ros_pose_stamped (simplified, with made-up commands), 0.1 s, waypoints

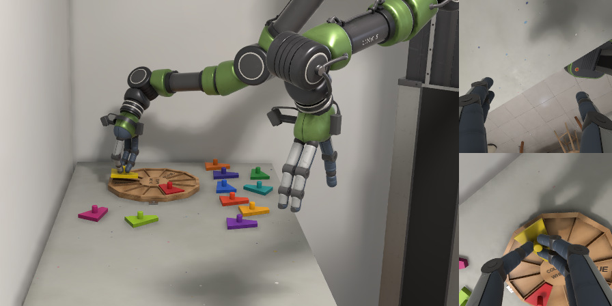R 260 -765 57, 7 -9 -99, -98 -20 -5, 3, tips 0 -10 145, 12 11 146, -12 9 146. L 683 29 276, 0 0 -100, -100 0 0, 126, tips 0 75 145, 12 -74 147, -12 -74 147. Base. Camera 1763 577 680, -80 -53 -28, -56 83 3
right_pose: {position: {x: 0.2603, y: -0.7648, z: 0.0573}, orientation: {x: 0.773, y: -0.631, z: 0.056, w: 0.012}}
right_gripper: {position: 0.0028}
right_thumb: {thumb_x: 0.0000, thumb_y: -0.0100, thumb_z: 0.1450}
right_index: {index_x: 0.0115, index_y: 0.0111, index_z: 0.1460}
right_middle: {middle_x: -0.0115, middle_y: 0.0088, middle_z: 0.1464}
left_pose: {position: {x: 0.6827, y: 0.0286, z: 0.2760}, orientation: {x: -0.707, y: 0.707, z: 0.001, w: 0.000}}
left_gripper: {position: 0.1261}
left_thumb: {thumb_x: 0.0000, thumb_y: 0.0752, thumb_z: 0.1454}
left_index: {index_x: 0.0115, index_y: -0.0741, index_z: 0.1465}
left_middle: {middle_x: -0.0115, middle_y: -0.0741, middle_z: 0.1465}
base: {forward: 0.0000, left: 0.0000, turn_left: 0.000}

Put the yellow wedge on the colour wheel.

right_pose: {position: {x: 0.2614, y: -0.7639, z: 0.0524}, orientation: {x: 0.765, y: -0.641, z: 0.053, w: 0.013}}
right_gripper: {position: 0.0001}
right_thumb: {thumb_x: 0.0000, thumb_y: -0.0058, thumb_z: 0.1430}
right_index: {index_x: 0.0115, index_y: 0.0072, index_z: 0.1447}
right_middle: {middle_x: -0.0115, middle_y: 0.0057, middle_z: 0.1452}
left_pose: {position: {x: 0.6828, y: 0.0286, z: 0.2760}, orientation: {x: -0.707, y: 0.707, z: 0.000, w: 0.000}}
base: {forward: -0.0002, left: 0.0000, turn_left: 0.000}
